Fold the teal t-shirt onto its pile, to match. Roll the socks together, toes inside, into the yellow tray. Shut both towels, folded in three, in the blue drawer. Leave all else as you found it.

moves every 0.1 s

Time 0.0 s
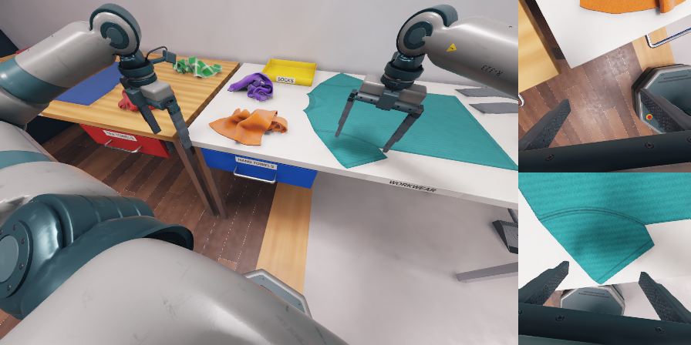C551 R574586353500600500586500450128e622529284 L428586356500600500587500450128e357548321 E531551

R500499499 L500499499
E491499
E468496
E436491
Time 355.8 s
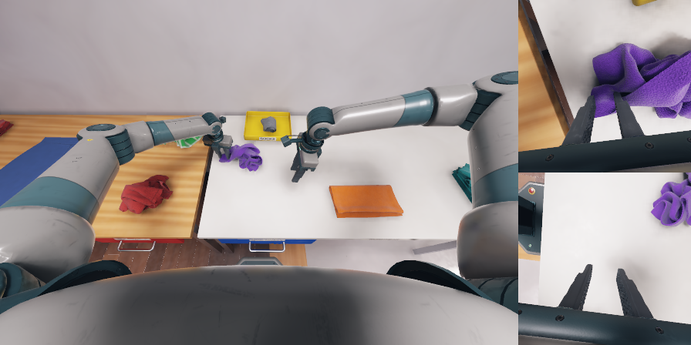C557 R532646343490600500500500600045e617551326 L449685395502599513599500483034e395585327 E500557

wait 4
L501499498
L503501498
L504502498
L504503498
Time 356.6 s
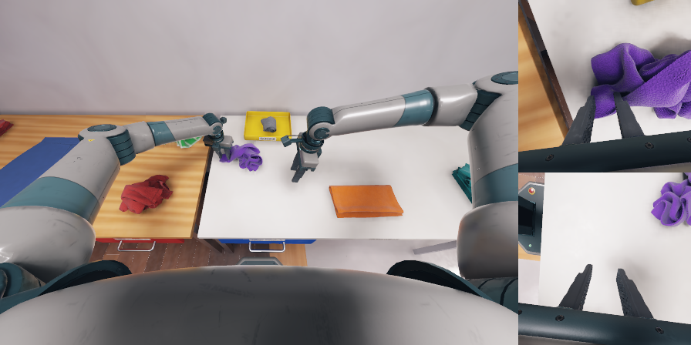C557 R532646343490600500500500600045e617551326 L450686395502599513599500483034e395586327 E500557

L502503498
L501504499
L500504499
L500504499
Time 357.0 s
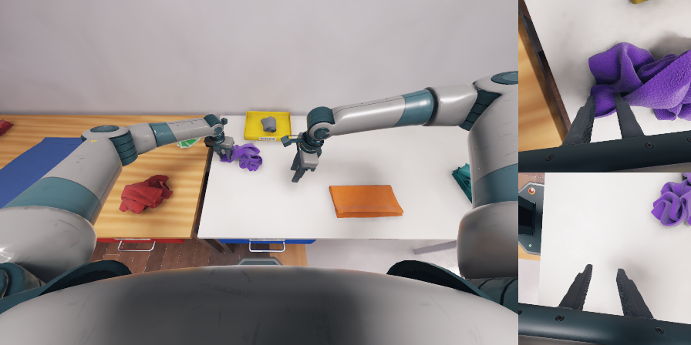C557 R532646343490600500500500600045e617551327 L450687395502599513599500483033e396587327 E500557

L499504499
L499504499
L499504499500500500494
L500503499
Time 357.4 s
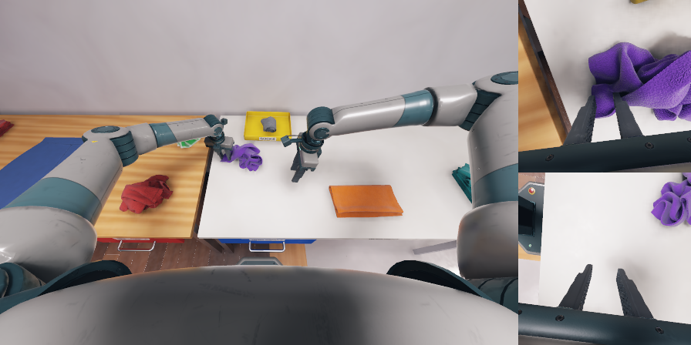C557 R532646343490600500500500600045e617552327 L450687395503599513599499483028e396587327 E500557

hold
hold
L499502499501500501497
hold
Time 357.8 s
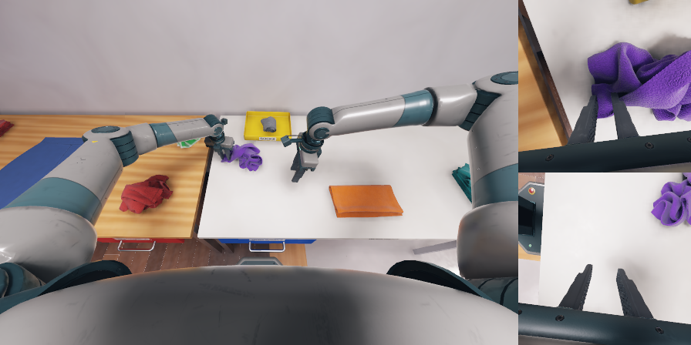C557 R532646343490600500500500600045e617552327 L451687395503599514599499483025e396587327 E500557

L498502499500500501494
hold
L498503499500500501496
hold
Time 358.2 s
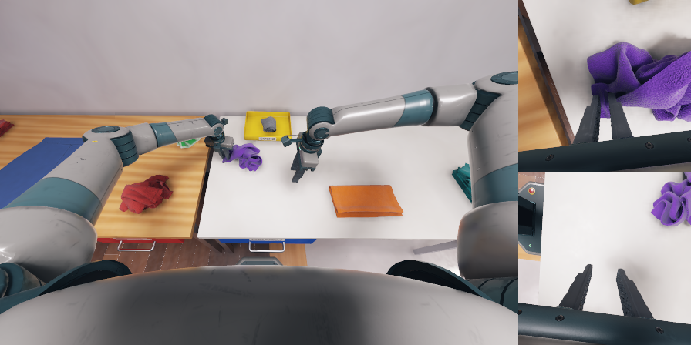C557 R532646343490600500500500600045e617551327 L451687395503599513599500483015e396587327 E500557

L498503498501500501495
hold
L497503498500500501495
L497503498500500500495
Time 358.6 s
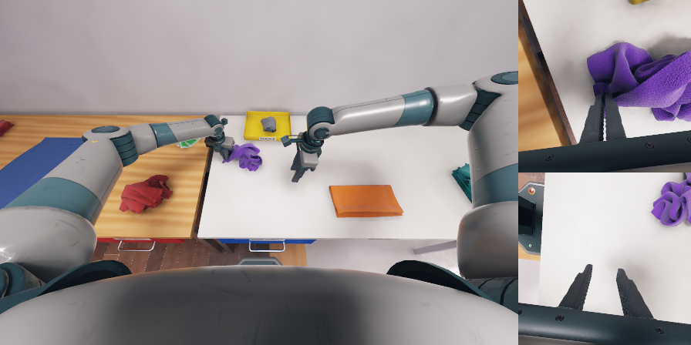C557 R532646343490600500500500600045e617551327 L451687395503599514599500483005e396587327 E500557

hold
hold
hold
L498503499500500501490
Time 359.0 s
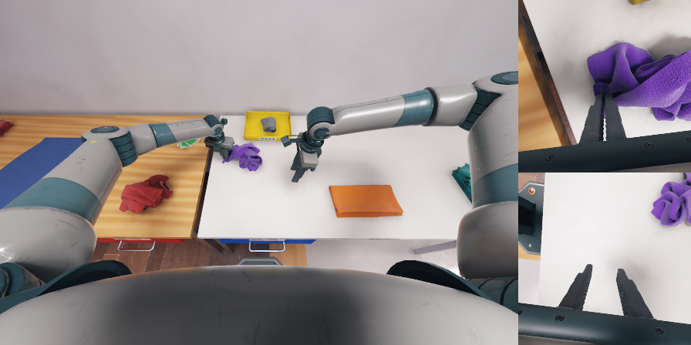C557 R532646343490600500500500600045e617551327 L450687395503599514599499483004e396587327 E500557

hold
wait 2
L498502498
hold
hold
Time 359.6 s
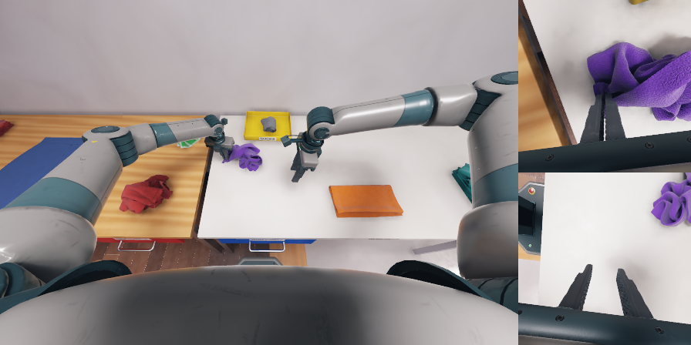C557 R532646343490600500500500600045e617551327 L451687395503599514599500483004e396587327 E500557

hold
hold
R501497499 L499494497
R504495499500500501500 L500483496500501501500
R507492499500499502500 L502467494500503501500
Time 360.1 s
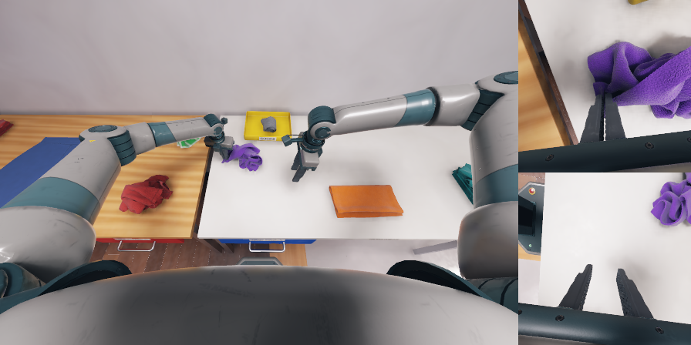C557 R532645343490599500500500600045e618551326 L451685394502599514598501482004e395586327 E500557

R509489499 L505453493500505500500
R511487498500499503500 L507445490499505500500
R511486498 L507443489499506500500e487470504
R511486499500500504500 L508444487500509500500e486468503
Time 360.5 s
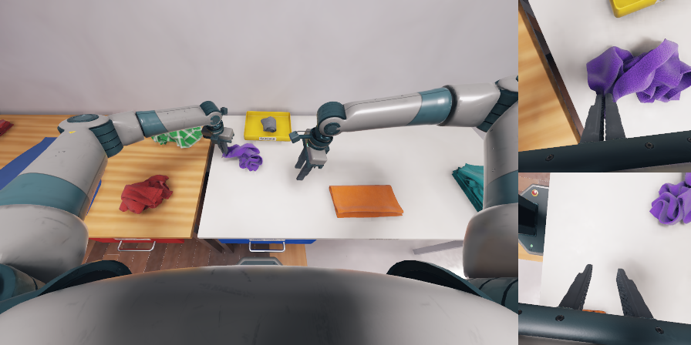C557 R536641343487599500499500600045e623549323 L453668392503599514597501476004e390578328 E500557

R511486500500500504500 L508445485500513499500
R511486499500500505500 L508445483501516499500
R511485499500500505500 L509445481501517499500
R511484498500500505500 L509445480501518499500
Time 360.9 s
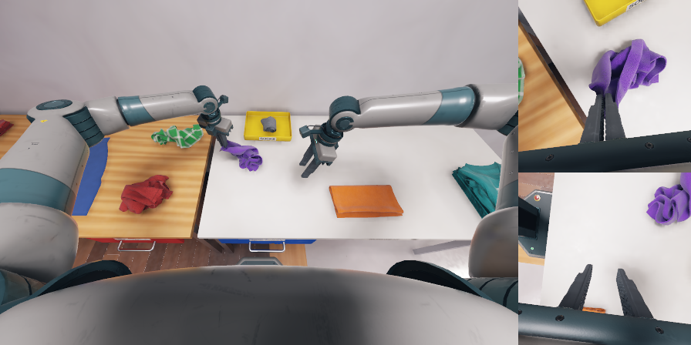C557 R540637343481598500499500600045e629548317 L456650387506599515592500460004e384568327 E500557

R512484499500500505500 L509446478501518499500
R512484499500500505500 L509446477501518499500e487473497
R511484499500500505500 L509447475501518499500e488471497
R509483499500500505500 L508447475501518499500
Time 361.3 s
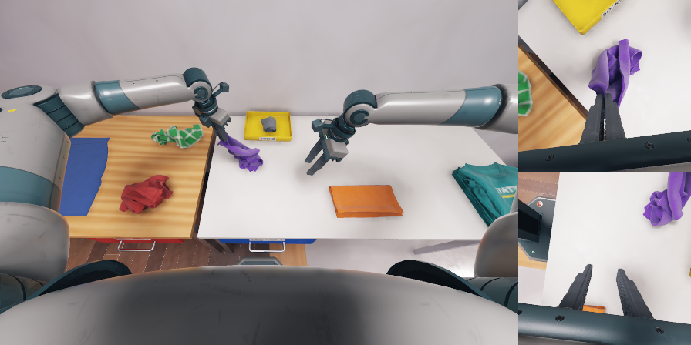C557 R543632343476597499499500600045e635546311 L459633379510598515582500443004e379559326 E500557

R507483499500500505500 L508447474501518499500
R505483499500500505500 L508447474501518499500
R503483499500500505500 L508447474501519498500
R501482499501500506500 L508447475501519498500
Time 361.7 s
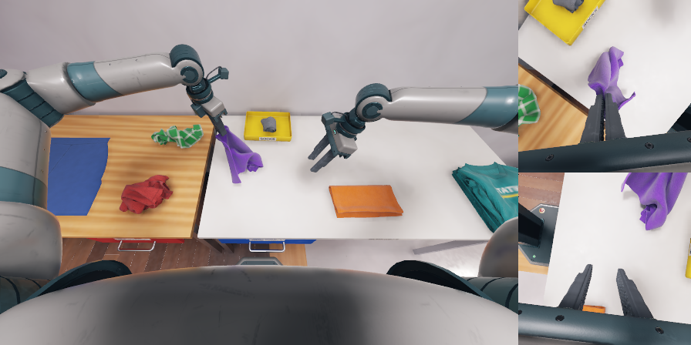C557 R545627343470595499499500600045e639545307 L462615372514598514569500427004e376551325 E500557

R499482499501500506500 L508447475502519497500
R498482499500500507500 L508447475502519496500e491474493
R497482499500500508500e508497489 L508447474502520495500e492475493
R498482499500500508500 L507447474501520495500
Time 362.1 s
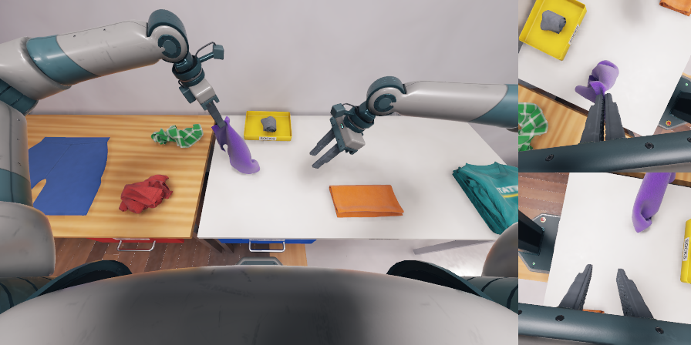C557 R545620343462593500499500600045e643544302 L464598364521597513552500414004e372542322 E500557

R497482499500500508500 L507446473501520495500
R497483499500500508500 L507447472501519495500
R497482499500500509500 L507448472501520495500
R497482499500500509500 L507448472501520495500
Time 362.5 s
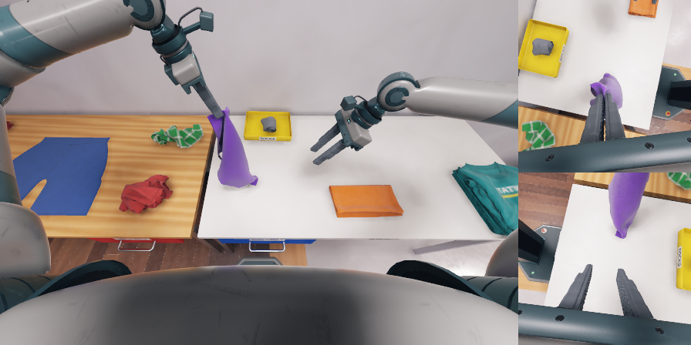C557 R544615343454589500499500600045e646544298 L467581355529595509532499405004e370535320 E500557

R498482499500500508500 L506448472501520496500
R497481499500500508500 L506447471502519496500
R497481499500500508500 L506449471502519496500e499480496
R497484498500500507500 L505456475501517496500
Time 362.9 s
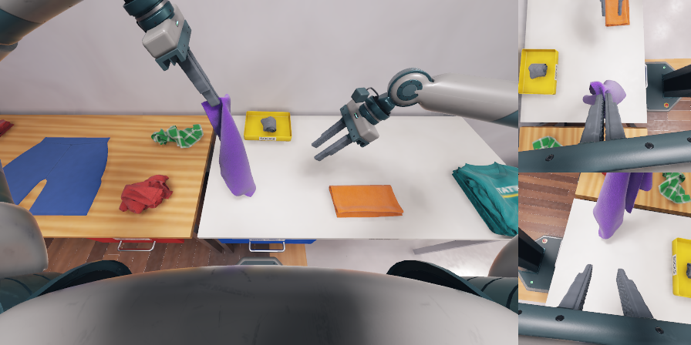C557 R543609343446584500499500600045e648544295 L469564347534594504511500401004e369529318 E500557

R498487498500500506500 L503465480501513496500
L502478487500509498500
hold
hold
